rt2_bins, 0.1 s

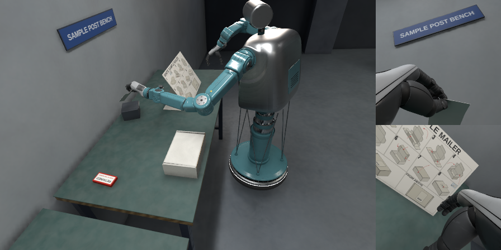R 427 -19 992, -10 -3 -99, 95 30 -10, 87, tips 15 -5 124, 21 97 125, 4 98 125. L 627 594 1015, 87 -2 -49, -46 -42 -78, 0, tips 16 -42 124, 22 -53 125, 4 -55 124. Base. Camera -440 1218 1604, 56 -56 -61, -76 -64 -10

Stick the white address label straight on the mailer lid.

0 128 128 128 128 128 128 25 128 128 128 128 128 128 128 128 128 128 128 128 128 128 128 255 128 128 128 128 128 128 128 128 128 126 135 135
